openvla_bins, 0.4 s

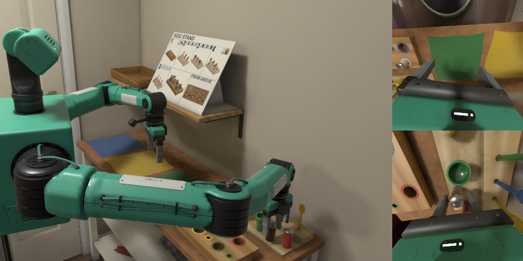R 248 321 1117, -4 93 35, 81 -18 56, 48. L -161 89 1336, -4 93 35, -39 -34 86, 110. Base. Camera 741, 3 -93 -35

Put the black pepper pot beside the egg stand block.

128 128 128 128 128 128 95 128 128 128 128 128 128 255 128 128 128
